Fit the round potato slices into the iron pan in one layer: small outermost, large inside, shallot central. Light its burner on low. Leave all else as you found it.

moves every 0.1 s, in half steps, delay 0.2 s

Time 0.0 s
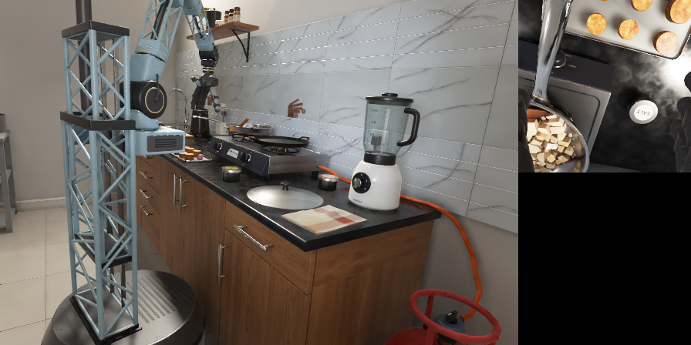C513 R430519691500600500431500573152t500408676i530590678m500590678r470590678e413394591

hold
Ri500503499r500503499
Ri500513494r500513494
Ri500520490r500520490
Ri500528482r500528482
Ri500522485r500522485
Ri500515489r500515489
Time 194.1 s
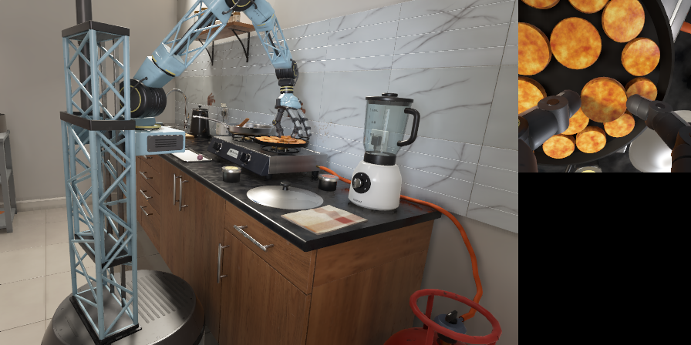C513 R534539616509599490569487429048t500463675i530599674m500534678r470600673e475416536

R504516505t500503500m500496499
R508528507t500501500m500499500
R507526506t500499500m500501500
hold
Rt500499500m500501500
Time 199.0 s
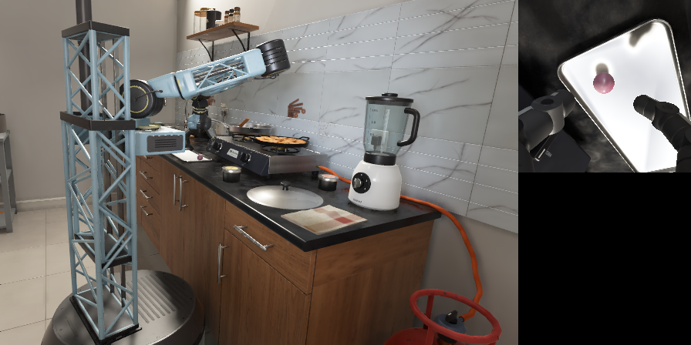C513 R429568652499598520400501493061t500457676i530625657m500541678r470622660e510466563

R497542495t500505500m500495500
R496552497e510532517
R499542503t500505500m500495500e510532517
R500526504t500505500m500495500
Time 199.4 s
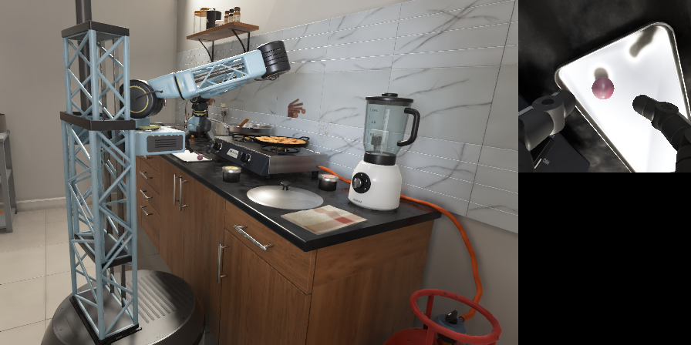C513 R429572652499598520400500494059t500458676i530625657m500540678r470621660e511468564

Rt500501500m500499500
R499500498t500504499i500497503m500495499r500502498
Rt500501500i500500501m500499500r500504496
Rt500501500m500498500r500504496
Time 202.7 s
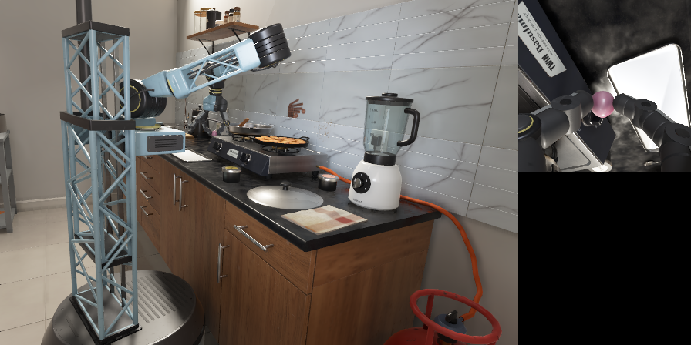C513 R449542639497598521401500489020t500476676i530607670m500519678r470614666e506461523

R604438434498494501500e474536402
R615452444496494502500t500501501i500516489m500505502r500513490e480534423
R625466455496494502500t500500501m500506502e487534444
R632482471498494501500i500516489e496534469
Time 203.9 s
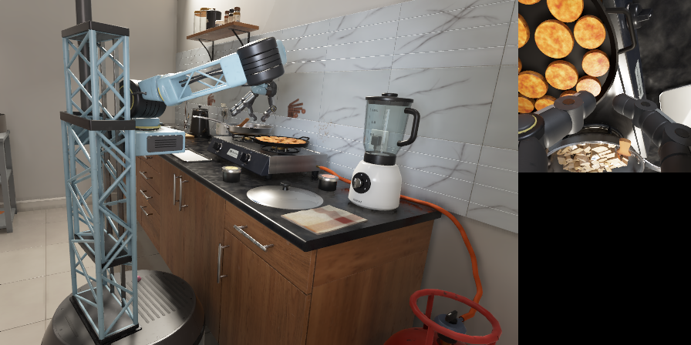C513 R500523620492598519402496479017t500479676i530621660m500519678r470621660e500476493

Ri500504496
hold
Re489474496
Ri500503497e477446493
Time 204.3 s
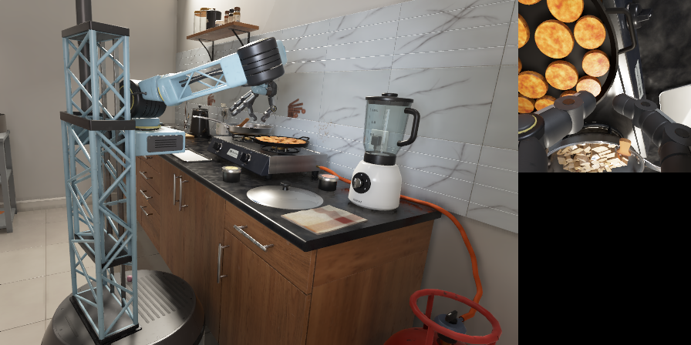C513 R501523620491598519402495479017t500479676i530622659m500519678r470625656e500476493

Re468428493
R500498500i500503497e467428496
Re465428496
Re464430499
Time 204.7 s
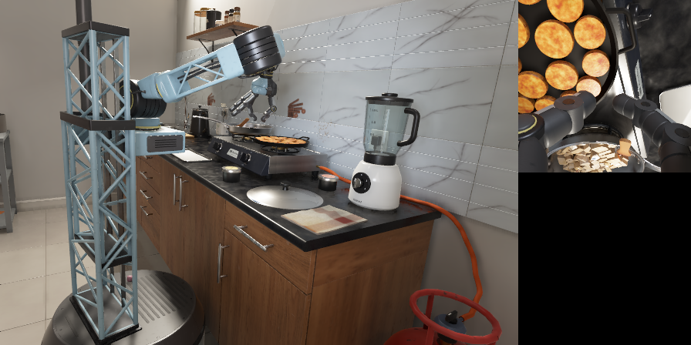C513 R500523620491598519402495479017t500479676i530622660m500519678r470625657e497468492

Re461430503
Ri500503497e462432504
Re461434507
Re460436510
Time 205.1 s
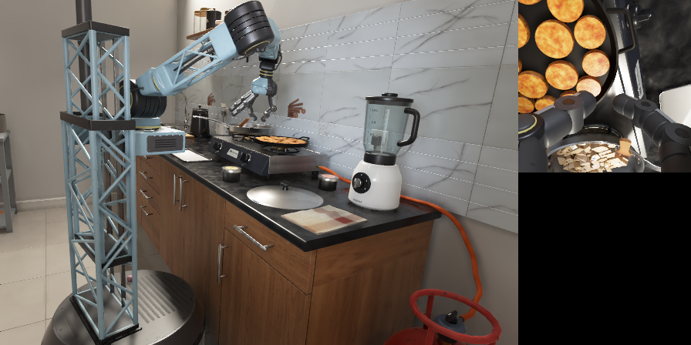C513 R501523620491598519402495479017t500479676i530621660m500519678r470625657e490454493

Ri500503497e459438512
R500498500e461438516
Re460440519
Ri500503497e459442521
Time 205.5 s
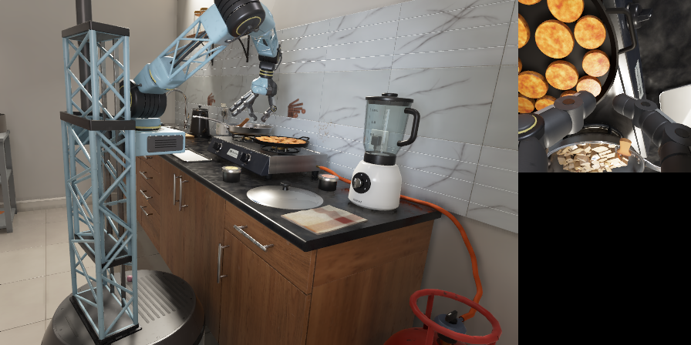C513 R501523620491598519402495479017t500479676i530620661m500519678r470625657e482441495

Re459446521
R500498500i500503497e460446523
Ri500507494e459448526
Re460450528
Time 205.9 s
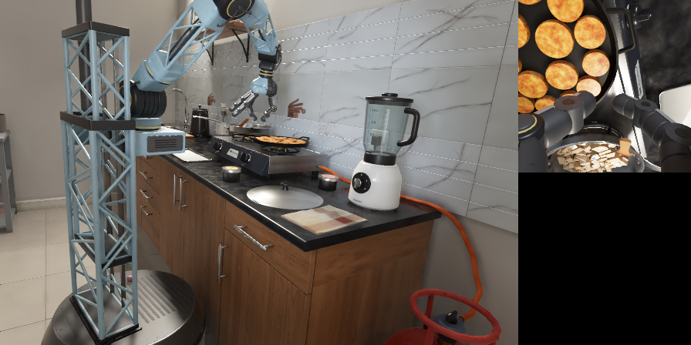C513 R501523620491598519402495479017t500479676i530618663m500519678r470625657e474429499

Re461452529
R500498500500498500500e462454531
Re463456533
Re461460534
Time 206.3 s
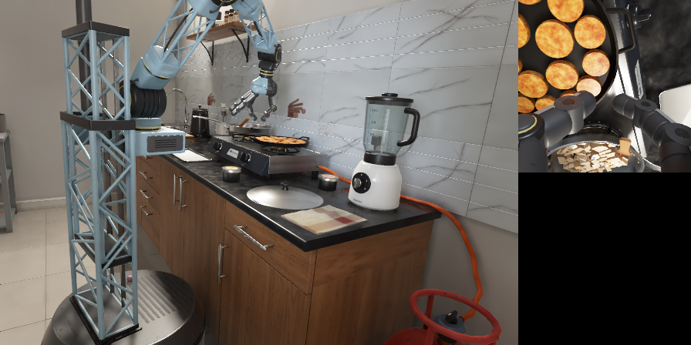C513 R501523620491598519402495479017t500479676i530624658m500519678r470625657e466419505

Re461460534
Re463464535
Re463464535
Re464468537
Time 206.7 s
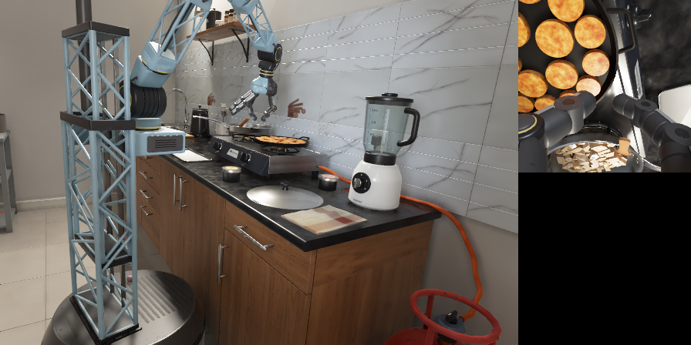C513 R501523620491598519402495479017t500479676i530625657m500519678r470625657e459411512

R498500501e464468537
Re467470538
Re467472538
Re469476537
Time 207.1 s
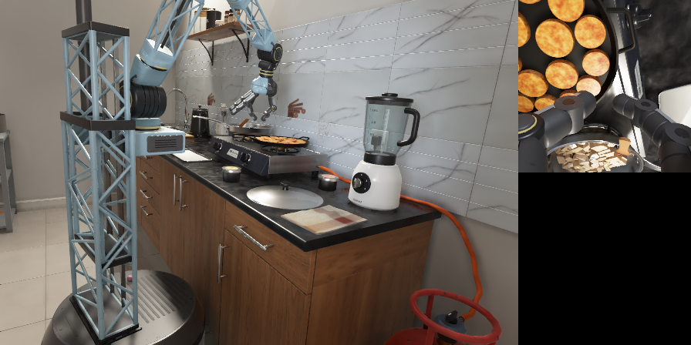C513 R501523620491598519402495479017t500479676i530625657m500519678r470625657e452404519

Re469478537
Re470478536
Re470480536
Re473482537
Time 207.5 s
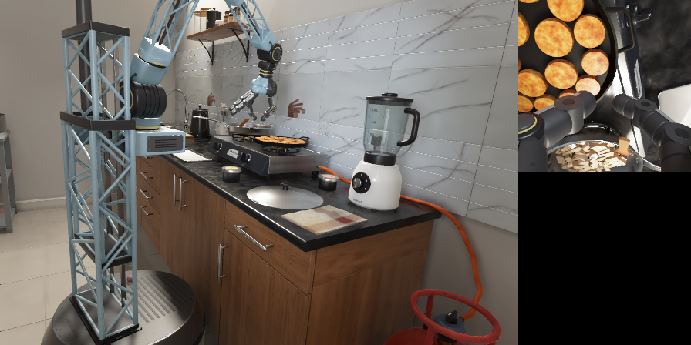C513 R500523620491598519402495479017t500479676i530625657m500519678r470625657e446399527

Re472484535
Re476486533
hold
hold
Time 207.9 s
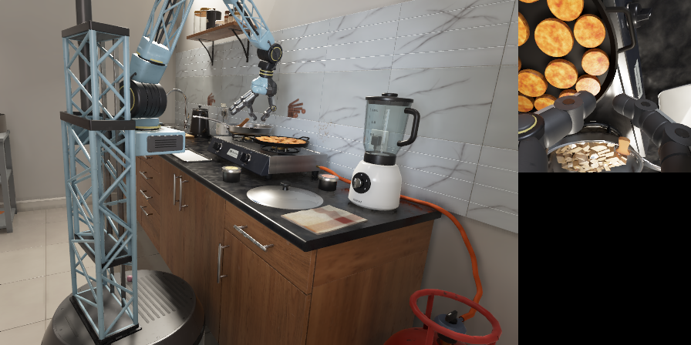C513 R501523620491598519402495479017t500479676i530625657m500519678r470625657e440396534

hold
hold
hold
hold
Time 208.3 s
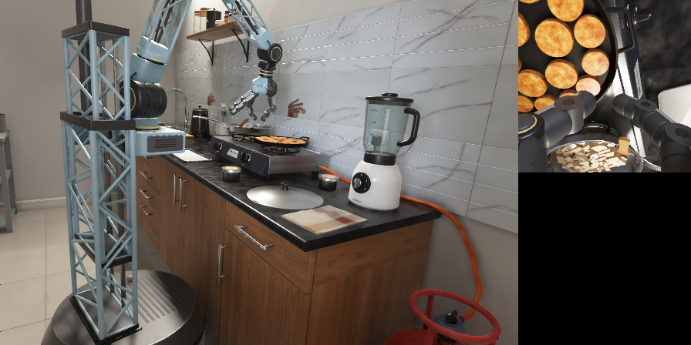C513 R501522620491598519402495479017t500479676i530625657m500519678r470625657e438395536

Re505502491
Re513508481
Re518510472
Re521512470
Re523514469
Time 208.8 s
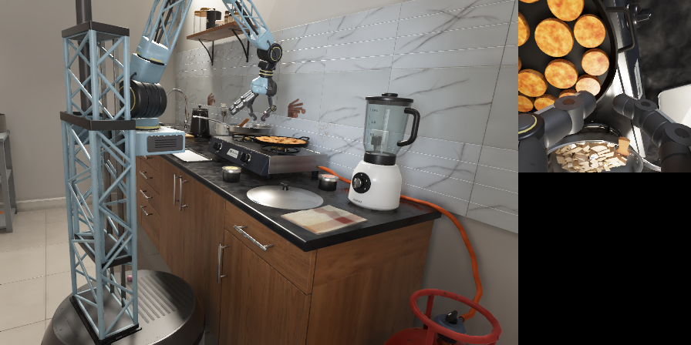C513 R500523620491598519402495479017t500479676i530625657m500519678r470625657e440395535

Re522516467
Re524518467
Re524518467
Re527518468
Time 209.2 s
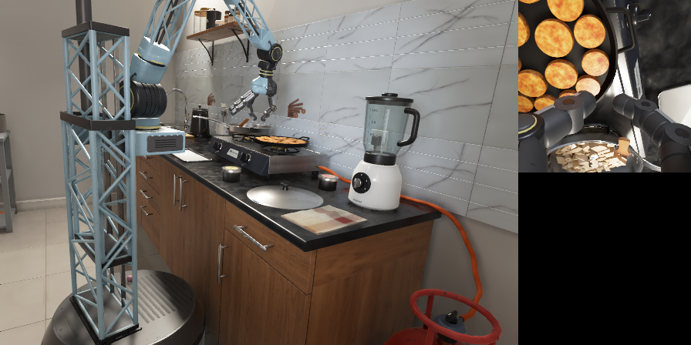C513 R500523620491598519402495479017t500479676i530625657m500519678r470625657e444398529

Re527520468
Re527522468
Re527524468
Re529524467
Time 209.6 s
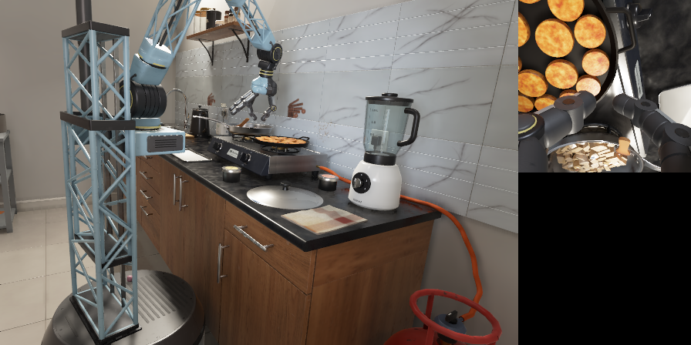C513 R501523620491598519402495479017t500479676i530625657m500519678r470625657e449402522

Re529526467
Re529526469
R500500500e529528469
Re531530468
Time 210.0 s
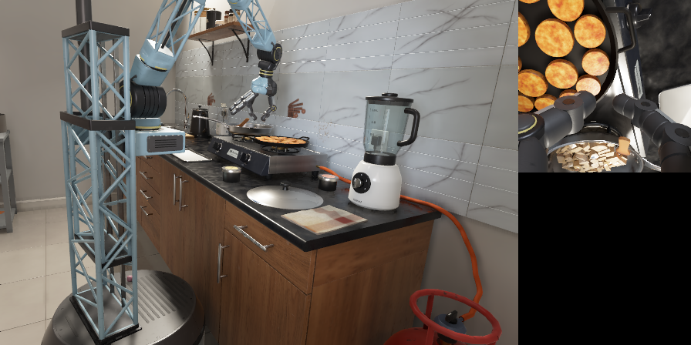C513 R501523620491598519402495479017t500479676i530625657m500519678r470625657e454407516

Re531532468
Re532534469
Re532534469
Re531536472
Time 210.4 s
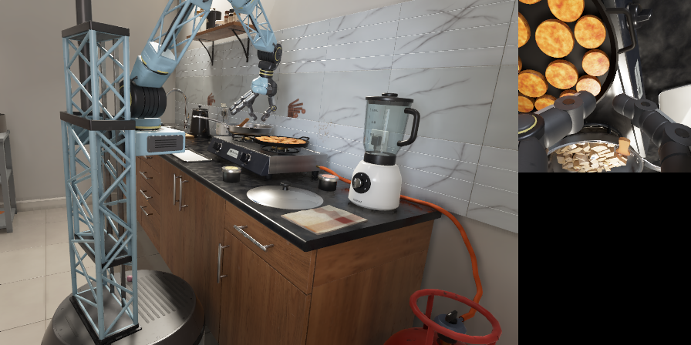C513 R501523620491598519402495479017t500479676i530625657m500519678r470625657e460413510

Re531538472
Re532540474
Re534542473
Re535542475
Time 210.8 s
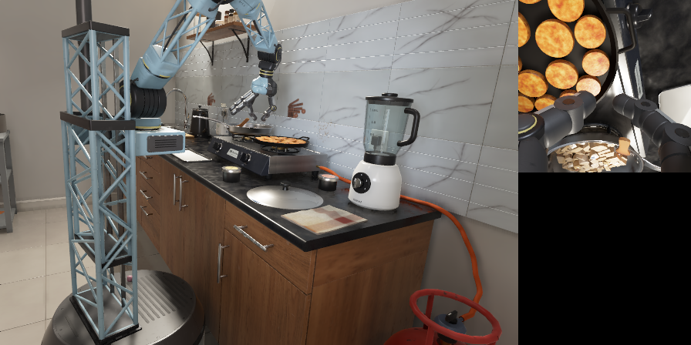C513 R500522620491598519402495478017t500479676i530625657m500519678r470625657e467420504

Re534544478
Re534546478
R500502500e533548480
Re534548482
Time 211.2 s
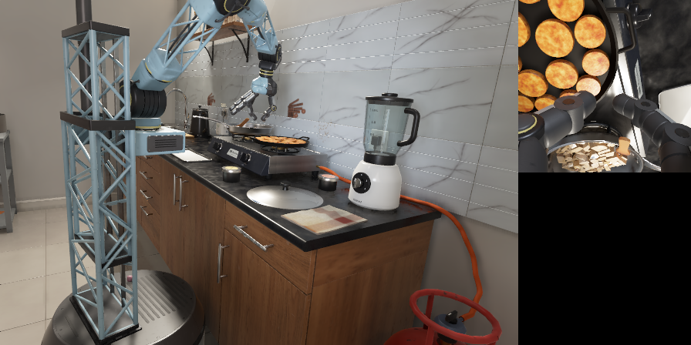C513 R500522620491598519403495478017t500479676i530625657m500519678r470625657e473428499

Re534550482
Re534552484
Re533554487
Re532554489
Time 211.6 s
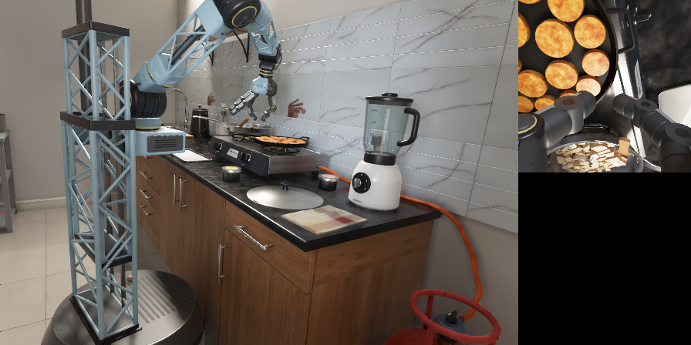C513 R501522620491598519403495478017t500479676i530625657m500519678r470625657e480438496

R501500502500502500500e533554491
R500500500e532554492
R500502500e532556494
Re531560496
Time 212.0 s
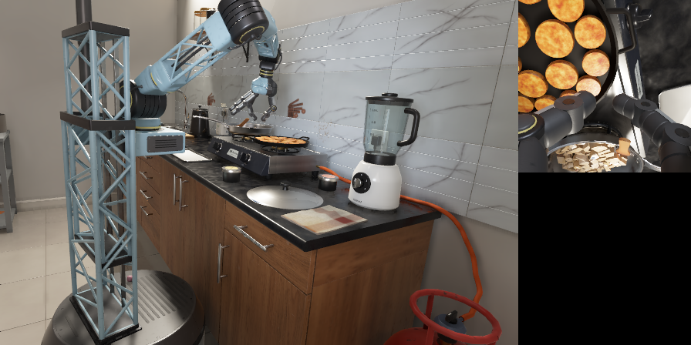C513 R501522620491598519402495479017t500479676i530625657m500519678r470625657e487449493

Re530560499
Re529560502
Re530560503
Re529560504
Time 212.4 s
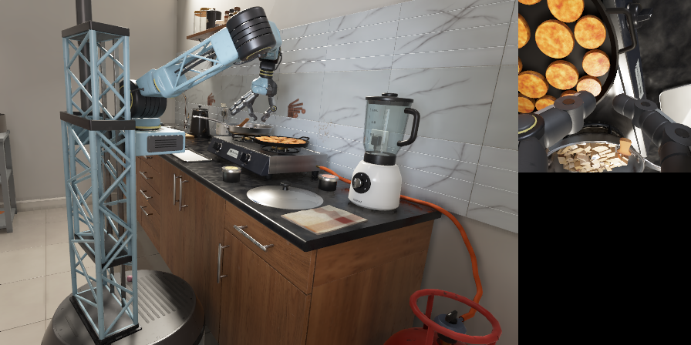C513 R501523620491598519402495479017t500479676i530625657m500519678r470625657e493460492

R498502501e528560507
Re527560510
Re526560514
R494490501t500497500m500503500e519544513
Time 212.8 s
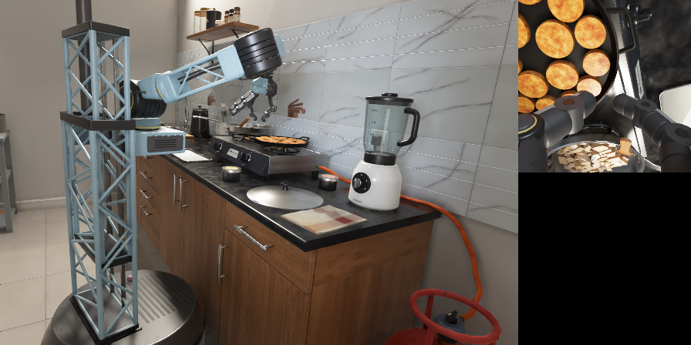C513 R501522620491598519402495479017t500479676i530625657m500519678r470625657e498473492

R478470504500504500500t500493500m500507500e508506512
R456452510500516500500t500490500m500510500e493462508
R430452515502540499500t500489500m500511500e477430498
R415460518502558499500t500491500m500509500e464410495
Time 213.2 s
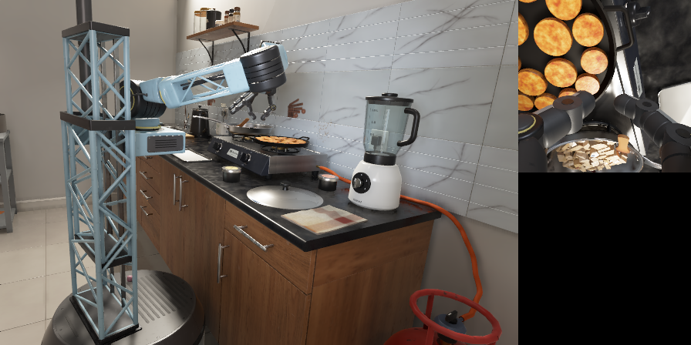C513 R499520620491598519402495479021t500477676i530625657m500521678r470625657e502481494

R415466518504568500500e455398499
R422472517504570500500e450394501
R427476514504572500500e443390507
R430478515504572500500e437386516
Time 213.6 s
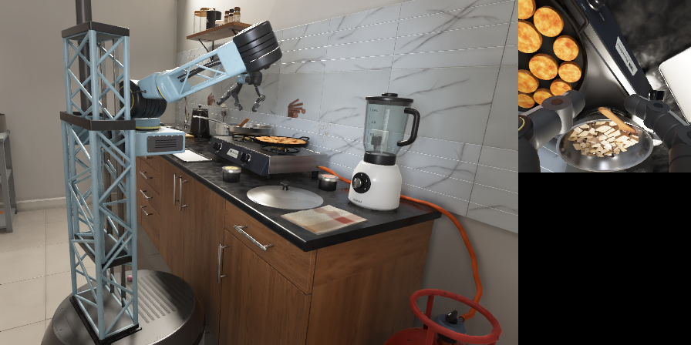C513 R484512624500598522401497514043t500466676i530625657m500532678r470625657e496464494

R434480515504570498500e432384525
R439482515504568498500
R441482515504566498500
R445482515502564499500
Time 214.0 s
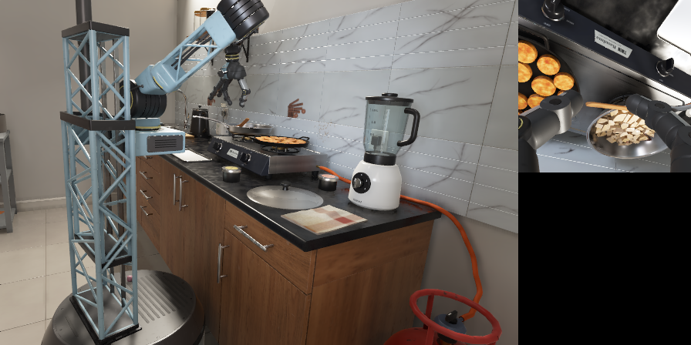C513 R471508627513597521420497560045t500465676i530625657m500533678r470625657e483440498

R446484512502562499500
R447486514502562499500e431418559
R447486514501564497500e468448568
R446484517499566498500e502474579
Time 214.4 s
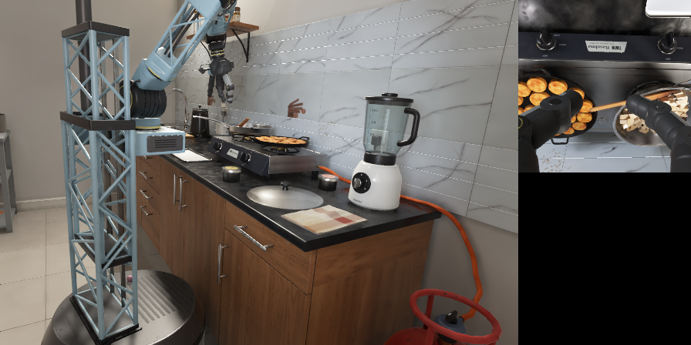C513 R460505629523596514455498589045t500465676i530625657m500533678r470625657e467418507

R446486517499566498500e520490585
R443484516497568499500e521492592
R441484516497568499500e515490593
R441482516497566499500e477470584
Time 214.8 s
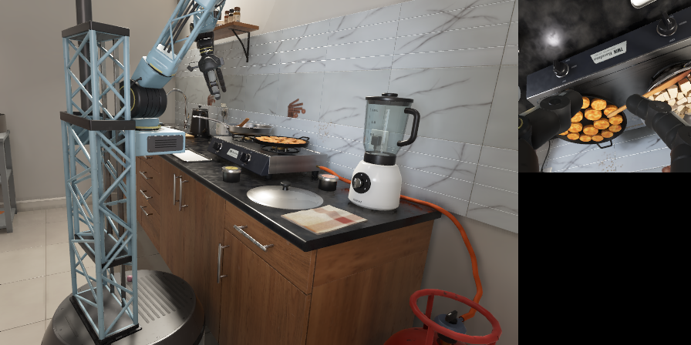C513 R449502632530596502499498600045t500465676i530625657m500533678r470625657e464411522

R439480515497566499500e436448570
R433478516496566497500e419444567
R427476519497568499500e410446562
R426474521496564500500e404450554
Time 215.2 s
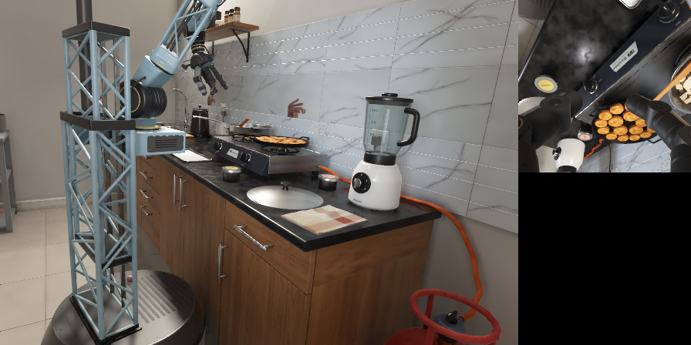C513 R438498634529595487544499590045t500465676i530625657m500533678r470625657e459405538

R423470519497558499500
R428474516498538501500
R446480512499518503500
R469488506
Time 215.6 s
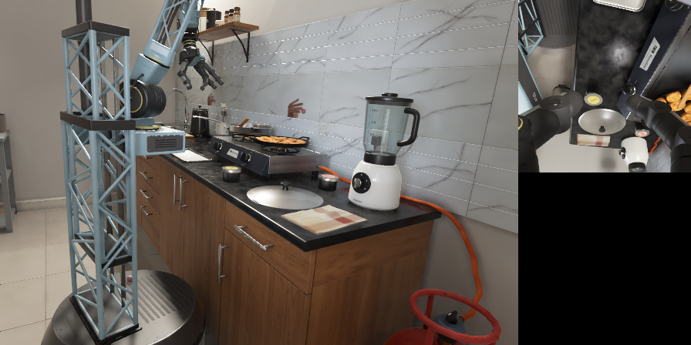C513 R423493638522594473578499562045t500465676i530625657m500533678r470625657e440394550

R488494503500500500500
hold
hold
hold
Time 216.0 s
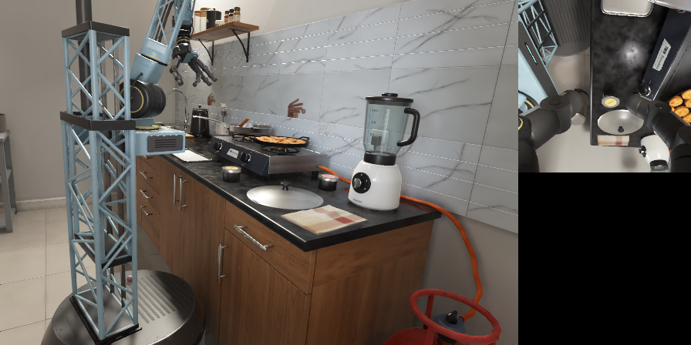C513 R415490640519594471583500555045t500465676i530625657m500533678r470625657e433392553

hold
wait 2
R500502500
R499504498498498501500
R499504498497496504500
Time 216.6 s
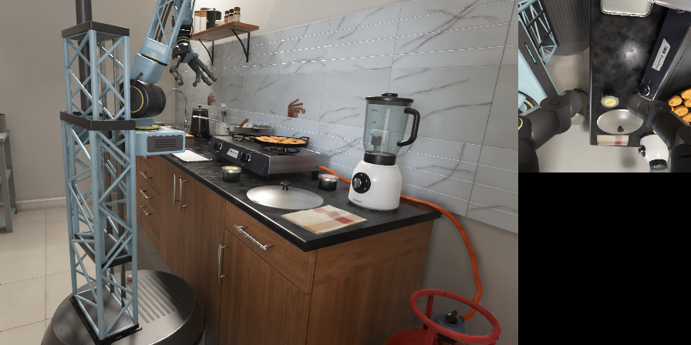C513 R415490640519594471583500556045t500465676i530625657m500533678r470625657e433392553

R499506498495494504500
R499508498495494504500e489496510
R496508497493494503500e483494510
R495508498493492503500e484496512
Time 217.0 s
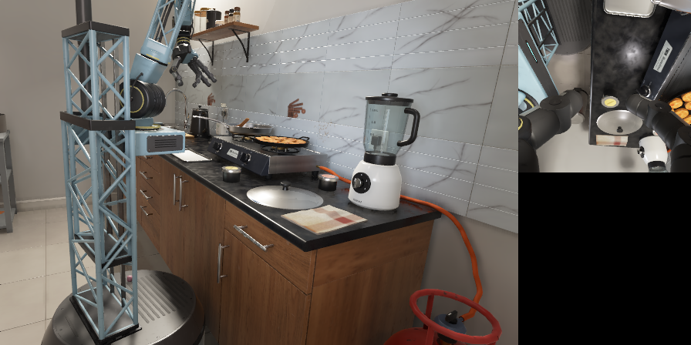C513 R415491639518594470582502557045t500465676i530625657m500533678r470625657e434392554

R497510499492490506500e489498514
R498512496492490506500e486498513
R496512495492490506500e484496514
R496514495490488507500e483496515
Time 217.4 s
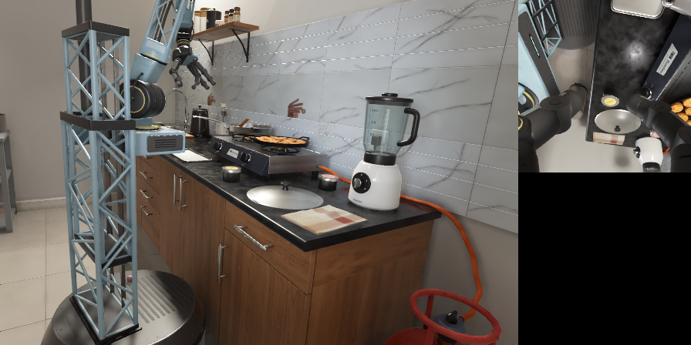C513 R414493639517593467578508562045t500465676i530625657m500533678r470625657e431391556

R497514495491488509500e483496517
R496514495489488510500e481496516
R496512495491486509500e478496515
R496512495490486511500e476496514
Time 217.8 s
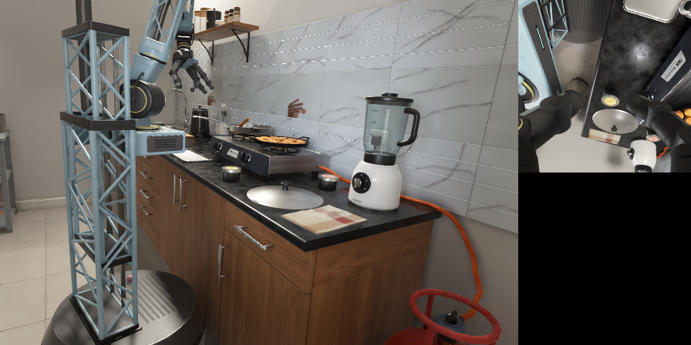C513 R413496638515591462573516567045t500465676i530625657m500533678r470625657e428391559

R495512494490486511500e476494514
R497510493491486513500e473494513
R495508494491484513500e470494512
R497508493491484513500e469494510
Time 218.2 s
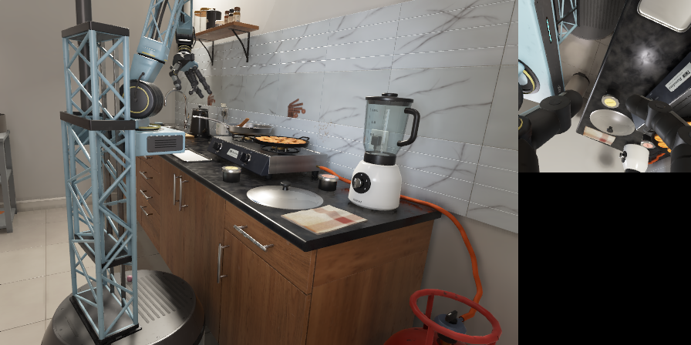C513 R412498637512589457565526572045t500465676i530625657m500533678r470625657e423390562

R495506494493484512500e467494509
R495506494493484514500e466494507
R495504494494484516500e467494505
R497502493494484516500e466494503
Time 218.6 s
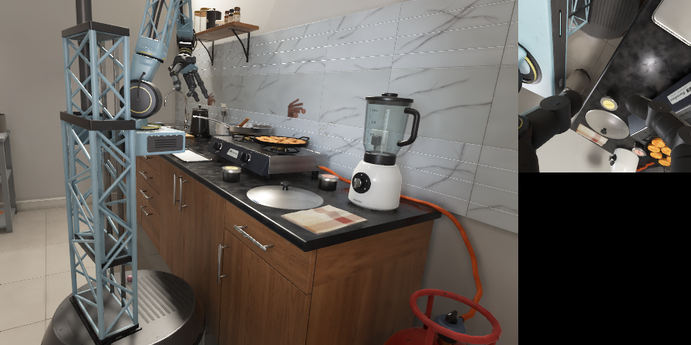C513 R411499635509587452554536576045t500465676i530625657m500533678r470625657e418389565

R495498494497484517500e465496501
R495496494497484517500e464496499
R495496494497484517500e465496496
R495494494500484518500e467496496
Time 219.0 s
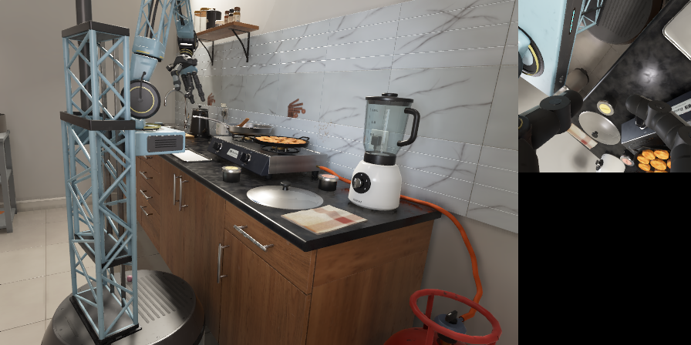C513 R410500634504586450540544580045t500465676i530625657m500533678r470625657e411388566

R495492494501484517500e467494491
R497490493501484517500e468494488
R495490494502484519500e468496488
R496488495504484518500
